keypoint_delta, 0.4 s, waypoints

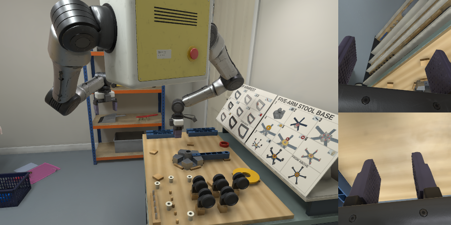R 53 484 1150, 0 100 0, 15 0 -99, 44. L -351 330 1127, 0 100 0, 78 0 62, 94. Base. Camera 1406, 0 29 96, 100 -1 0

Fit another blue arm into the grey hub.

R389511622499499502499500502 L500500500 B500500500
